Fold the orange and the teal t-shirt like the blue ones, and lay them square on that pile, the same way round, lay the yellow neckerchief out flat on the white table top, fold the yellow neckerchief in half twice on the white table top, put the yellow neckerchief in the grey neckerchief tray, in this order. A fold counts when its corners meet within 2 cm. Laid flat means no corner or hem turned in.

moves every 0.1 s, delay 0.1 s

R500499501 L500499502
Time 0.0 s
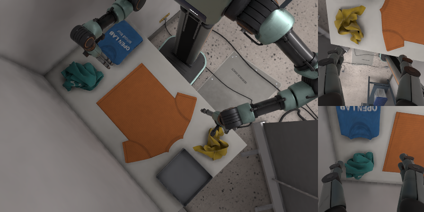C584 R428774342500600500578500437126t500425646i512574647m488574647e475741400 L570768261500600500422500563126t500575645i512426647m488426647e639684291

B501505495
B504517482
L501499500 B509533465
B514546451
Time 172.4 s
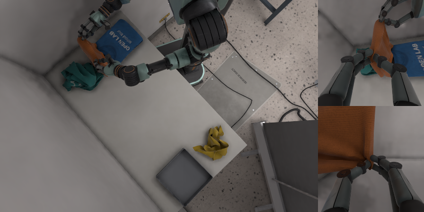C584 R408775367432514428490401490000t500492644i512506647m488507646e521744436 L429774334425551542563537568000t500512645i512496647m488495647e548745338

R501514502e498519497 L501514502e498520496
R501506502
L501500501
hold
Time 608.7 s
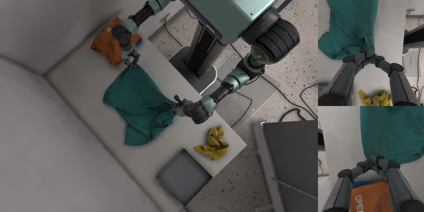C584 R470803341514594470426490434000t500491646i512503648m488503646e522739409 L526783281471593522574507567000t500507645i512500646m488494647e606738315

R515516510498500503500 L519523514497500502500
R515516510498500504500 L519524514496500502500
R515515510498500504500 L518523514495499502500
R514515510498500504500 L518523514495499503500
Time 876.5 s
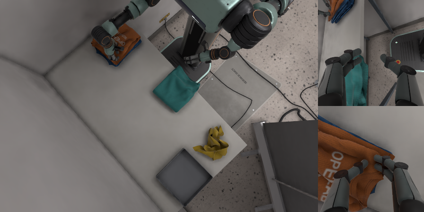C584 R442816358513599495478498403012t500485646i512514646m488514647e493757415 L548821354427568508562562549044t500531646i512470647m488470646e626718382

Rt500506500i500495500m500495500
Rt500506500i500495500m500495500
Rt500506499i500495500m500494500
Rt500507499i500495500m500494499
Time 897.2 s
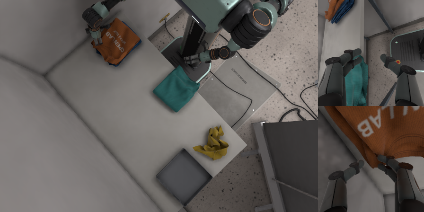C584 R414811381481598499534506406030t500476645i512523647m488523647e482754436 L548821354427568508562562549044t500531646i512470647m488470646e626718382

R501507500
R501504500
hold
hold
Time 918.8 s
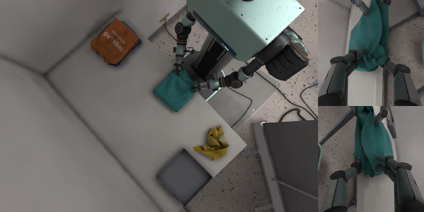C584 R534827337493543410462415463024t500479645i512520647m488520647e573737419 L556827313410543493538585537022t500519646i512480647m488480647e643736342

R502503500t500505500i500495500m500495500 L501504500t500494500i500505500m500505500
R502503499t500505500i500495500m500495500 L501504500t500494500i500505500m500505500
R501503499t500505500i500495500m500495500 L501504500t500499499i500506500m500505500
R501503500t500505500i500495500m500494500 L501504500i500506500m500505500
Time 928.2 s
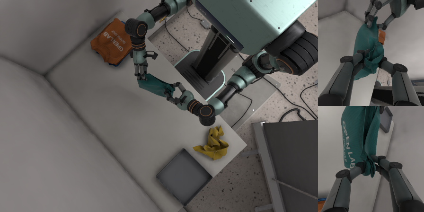C584 R484761312508573432470437428001t500489645i512506647m488508646e540738402 L513762298436550559544461581000t500512644i512496647m488495646e612738316

R481492486505498505500 L482494493512497494500
R481493486506498505500 L482495494512497493500
R481495487506497505500 L483496494512497493500
R483496487505497505500 L484497494511497494500
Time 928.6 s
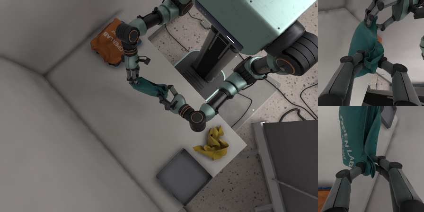C584 R475758307506578438476441423001t500489645i512505647m488508646e531740391 L505759295438545564536443574000t500512644i512496647m488495646e603739310

R484496488505498505500 L485498494509497494500
R488497490504499505500 L488499495507497495500
R491498492504499504500 L492499496506498496500
R495500495 L495500497505498498500
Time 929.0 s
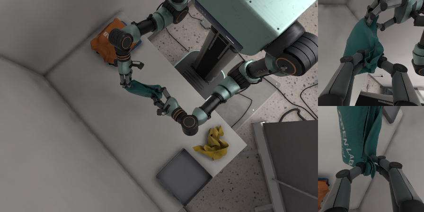C584 R468756303503582443482445419000t500489645i512505647m488508646e525739381 L498758293439542567528432568000t500511644i512496646m488495646e596739305

R498500496502500502500 L498500498503499499500
R500501498 L500501499
R502501498500500501500
hold
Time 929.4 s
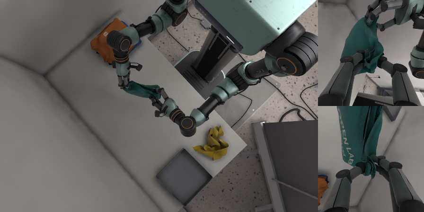C584 R466756302501584445483446417000t500489645i512505647m488508646e523739378 L497757293439540568526429565000t500511644i512496646m488495646e594738304

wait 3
L503501499
hold
L503500499
hold
hold
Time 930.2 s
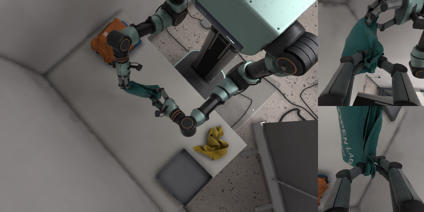C584 R466756302501584445483446417000t500489645i512505647m488508646e523739378 L497757293439540568526429565000t500511644i512496646m488495646e594738304

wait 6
B499499497
B496496488
B491490474
B486484459
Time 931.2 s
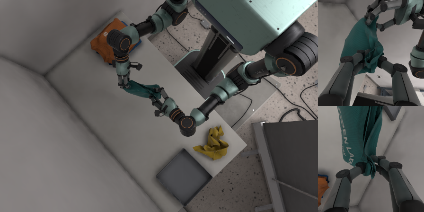C584 R465756303501584445482446418000t500489645i512505647m488508646e524739380 L496757294440540569527429565000t500511644i512496646m488495646e594738304

B481480447
B476476435
B470474425
B468470422
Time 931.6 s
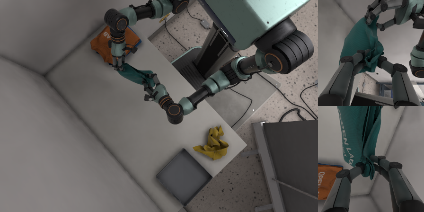C584 R458757327493584446471447420000t500489645i512505647m488508646e527739400 L487758314450540577535428560000t500511644i512496646m488495646e586738315

L511495518 B470468427
B472470427
R497499487 B475475428
B481480439
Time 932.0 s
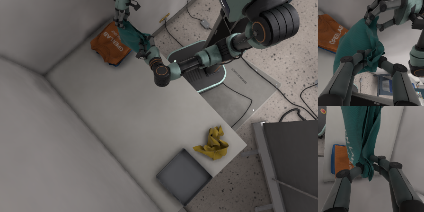C584 R461756381480583447455445430000t500489645i512505647m488508646e542739431 L486756361468541585549430552000t500511644i512496646m488495646e580738335

B484484448
B489489462
B493492474
hold
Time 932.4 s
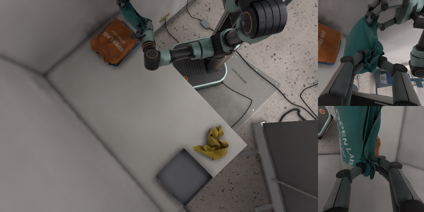C584 R462756402474584452444447437000t500489645i512505647m488508646e552739444 L485758379482540590555429543000t500511644i512496646m488496646e576738344

hold
hold
hold
hold
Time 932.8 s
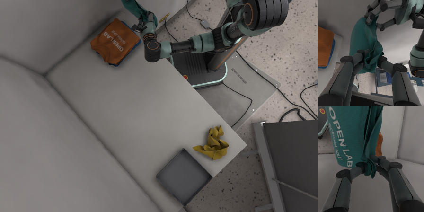C584 R464756409472583452443446438000t500490645i512505647m488508646e554739447 L486757385483541590556429543000t500511644i512496646m488496646e576738346

hold
R504500503
hold
hold
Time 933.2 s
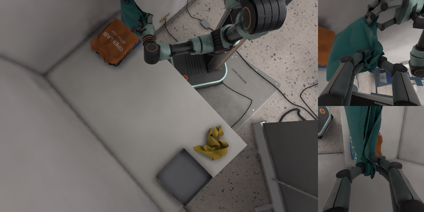C584 R464756408472584452443446438000t500490645i512505647m488508646e554739447 L486757384483541590556429543000t500511644i512496646m488496646e576738346

hold
R501500497 L501500497
hold
hold
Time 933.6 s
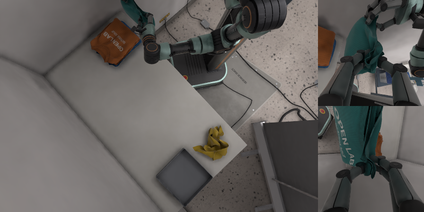C584 R464756408473584453443446438000t500490645i512505647m488508646e554739447 L486757384483540590556429542000t500511644i512496646m488496646e576738346

hold
hold
hold
hold
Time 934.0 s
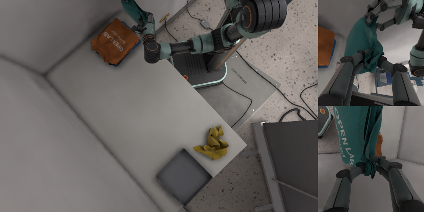C584 R464756408472584452443446438000t500490645i512505647m488508646e554739448 L486757385483540590556429543000t500511644i512496646m488496646e576738346

hold
hold
hold
hold
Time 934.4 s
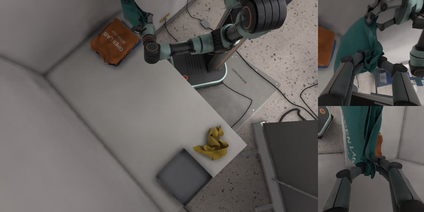C584 R464756408473584452443446438000t500490645i512505647m488508646e554739447 L486757384483540590556429542000t500511644i512496646m488496646e576738346

hold
hold
hold
hold
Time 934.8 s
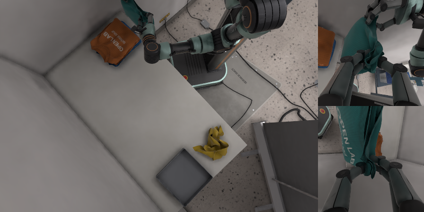C584 R464756408473584452443446438000t500490645i512505647m488508646e554739447 L486757384483540590556429542000t500511644i512496646m488496646e576738346

hold
hold
hold
hold
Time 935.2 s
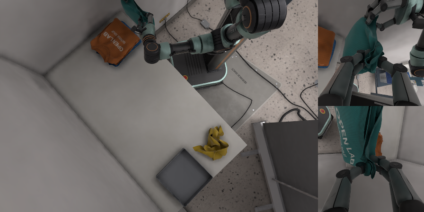C584 R464756408473584452443446438000t500490645i512505647m488508646e554739447 L486757384483540590556429543000t500511644i512496646m488496646e576738346

R500500498 L500501499
R499501498501501500500 L498501499501500499500
R496502499501501501500 L495502499503501497500
R493503499502502501500 L492503498504501495500
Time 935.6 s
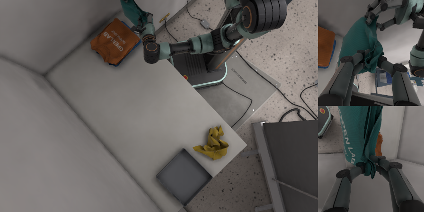C584 R463756408472584453443446438000t500490645i512505647m488508646e553739447 L485757385483540590556429542000t500511644i512496646m488496646e575738346

R489505499502502502500 L488506497505501493500
R488507498503503502500 L486508497505501491500
R488509497503503502500 L486510497505501492500
R488510496502502502500 L487511497503501494500
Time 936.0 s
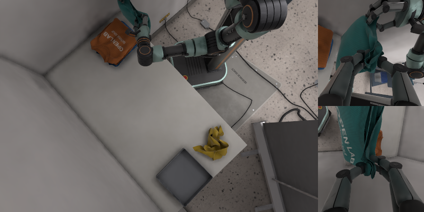C584 R459758409470584456442447438000t500490645i512505647m488508646e552739445 L480760384489536593549421536000t500511644i512496646m488496646e568737342

R489513496501501503500 L490513497501501496500
R491515496 L491514497499501497500
R492515495500501502500 L492514496497501499500
R492514493 L492513494496501501500
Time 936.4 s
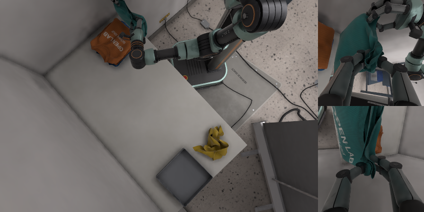C584 R453764407466584458442446439000t500490645i512505647m488508646e550739443 L475765384493534594544417534000t500511644i512496646m488496646e560736339

R492514491 L492513492495501502500
R491513490500500501500 L492512491493501503500
R490511489 L492511491493501504500
R491511489499500501500 L492510491493500504500
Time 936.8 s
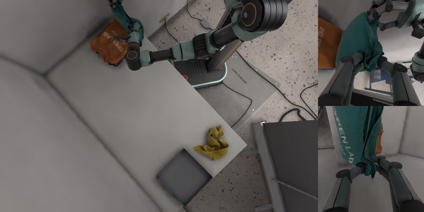C584 R449769405465584458442446439000t500490645i512505647m488508646e548738441 L471770381493541591546421539000t500511644i512496646m488496646e555734337

R491512489 L492511490493500503500
R491512490499501502500 L492510490492500503500
R491512489 L492510490492501503500
R492512489499500502500 L492510490492501504500
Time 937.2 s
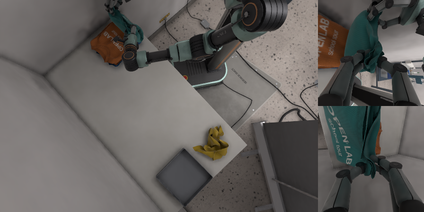C584 R444774401464583457443444440000t500490645i512505647m488508646e545737439 L467775378492549587550427546000t500511644i512496646m488496646e552733336

R491511489 L492510490492501504500
R492511489499500501500 L492510490492500503500
R491511489499500502500 L492510490493500503500
R491512489499500502500 L492511490493500503500
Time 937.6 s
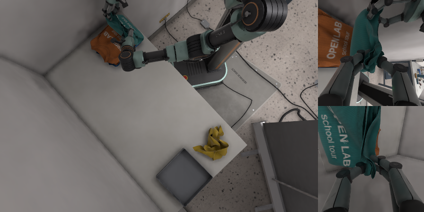C584 R440779396463582456444442441000t500490645i512505647m488508646e542736437 L462780374490559580554435554000t500511644i512496646m488496646e548731335

R492512489 L493511490492501503500
R492512489499500501500 L492510490492501503500
R492512489499500502500 L493511491493501504500
R492512490498500502500 L493511491493500504500
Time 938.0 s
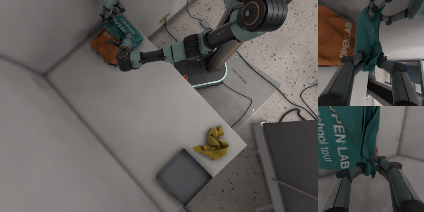C584 R435784392462581455445441441000t500490645i512505647m488508646e538735435 L458785370488566574557444560000t500511644i512496646m488496646e545729335

R493512490 L495512491493501504500
R493514490499500502500m500480489 L494512491493501504500
R493513489499501502500 L494512491494501504500
R494513490499501502500 L494512491494500504500
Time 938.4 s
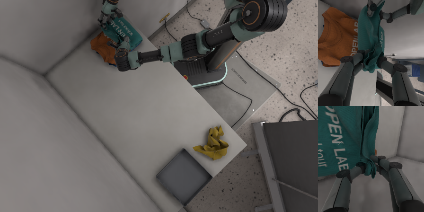C584 R431790388460579453446438443000t500490645i512505647m488508646e534733434 L454790366485572567561453564000t500511644i512496646m488496646e542728334

R495510491499500502500 L496510492495500503500
R497509494499500501500 L498507494495501502500
R498505496 L500504496497501502500
R500503497 L501503497498500501500
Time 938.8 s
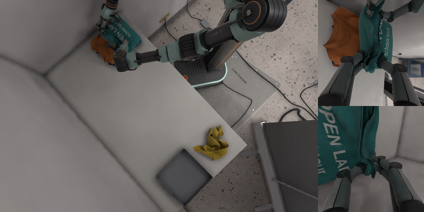C584 R428795385459577452447436444000t500490645i512505647m488508646e530731432 L451795363483577562563460566000t500511644i512496646m488496646e540726334

hold
hold
hold
hold
hold
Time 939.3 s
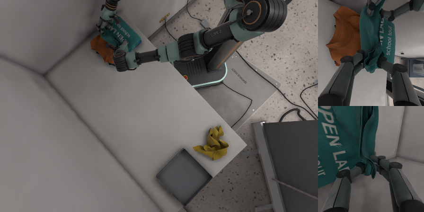C584 R428796384459577452447436444000t500490645i512505647m488508646e529731432 L451796363482578560564462567000t500511644i512496646m488496646e539726334

R503498500 L503498501
R504498500
L503498501
hold
hold
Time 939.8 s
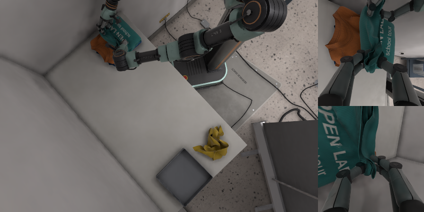C584 R428795385458577452447436444000t500490645i512505647m488508646e530731432 L451795363482578560564462567000t500511644i512496646m488496646e540726334

L503499499
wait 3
R502500498500500501500 L502500498500500501500
R501502497 L501502498499500502500
R499505496499500501500 L500504496498500503500
R497507495 L499506496497500504500
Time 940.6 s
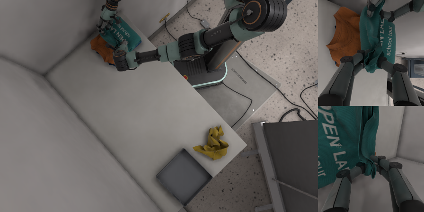C584 R428796384458577452447436444000t500490645i512505647m488508646e530731432 L450796363481578560564464568000t500511644i512496646m488496646e540726334

R497508495499500502500 L498508495496500504500
R497508494 L498509495496500505500
R498508494499500502500 L498508494496499505500
R498507494499501502500 L499508494496499505500
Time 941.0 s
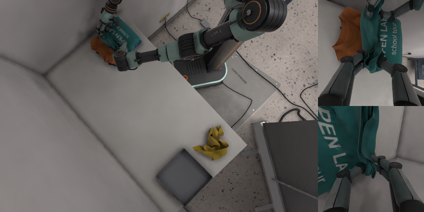C584 R425800382457575450448434445000t500490645i512505647m488508646e526729432 L448800361476580556566471569000t500511644i512496646m488496646e540726334

R499508494499500502500 L499508495496500506500
R498507494499500502500 L499508495496500507500
R498508495498500502500 L498509495495499507500
R499507496 L498508495495499507500
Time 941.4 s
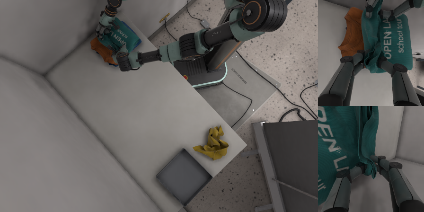C584 R423804380455573449450432447000t500490645i512506647m488508646e522726431 L446804359469581551568481571000t500511644i512496646m488496646e541727334

R501503497499500501500 L499506497497500506500
R503500498 L501503498498500504500
L502501498
hold
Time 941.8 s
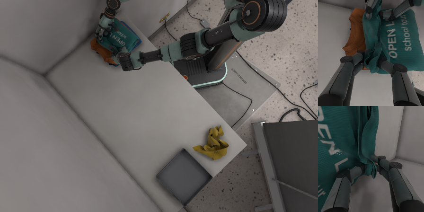C584 R422807379454572448450431448000t500490645i512506647m488508646e516722430 L445806358464580547568489572000t500511644i512496646m488496646e542728335

L503499499500500501500
R506496500
hold
hold
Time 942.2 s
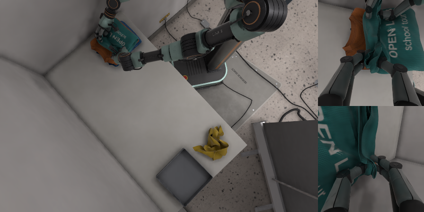C584 R422807379454572448450431448000t500490645i512506647m488508646e516722430 L445806358463580547568489572000t500511644i512496646m488496646e542728335

hold
hold
L502499499
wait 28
R506494500 L504497500501500499500
R507492501 L505494501502500497500
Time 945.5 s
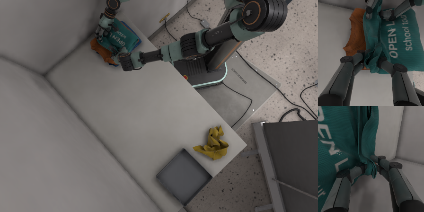C584 R422807379454572448450431448000t500490645i512506647m488508646e516722430 L445806358463580547568489572000t500511644i512496646m488496646e542728335

R509488502501500499500 L506490502504500495500
R510484504 L507485503505501493500
R512481505502499498500 L510481505506501490500
R513479507502499498500 L511479507508501489500
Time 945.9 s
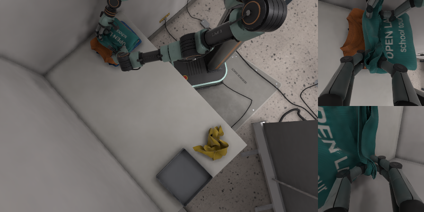C584 R423803380455573449450432447000t500490645i512506647m488508646e522726431 L446803359469580551568481571000t500511644i512496646m488496646e541727335

R512478509502500498500 L512479508509500490500
R513479510502500498500 L513479508509500491500
R513479510502500498500 L514480509509500492500
R514479510502500498500 L513480509510499494500
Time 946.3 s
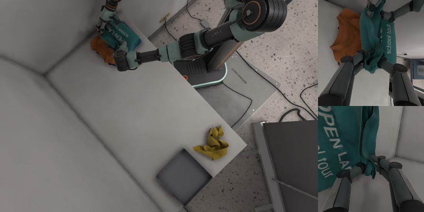C584 R428795384458576451448435445000t500490645i512506647m488508646e530731432 L450795362480578560564464568000t500511644i512496646m488496646e541727334

R514480510502500498500 L514482509509499495500
R514481510502499498500 L514482509509499495500
R514481511502500498500 L514482510509499495500
R514482511502500498500 L514482510510499495500
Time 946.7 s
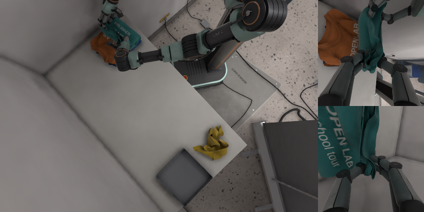C584 R433787389460578453446438443000t500490645i512506647m488508646e536734434 L455787367485571569559451563000t500511644i512496646m488496646e544729334

R515482511502500498500 L514483510510499496500
R515481511 L514483510510499496500
R516482511502500499500 L516483510510500495500
R516483510502500499500 L515483510511500496500
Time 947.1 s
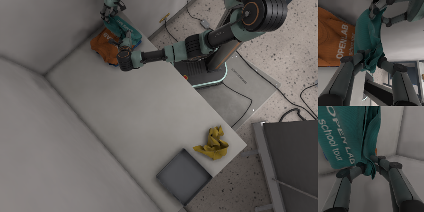C584 R438779395462581455444441442000t500490645i512505647m488508646e541736436 L460780372488562578555439557000t500511644i512496646m488496646e548731335

R516483511502500499500 L515484511511499496500
R516483512 L516485511511499495500
R516484512501499498500 L516485511510500495500
R517484512502499498500 L517485511510500495500
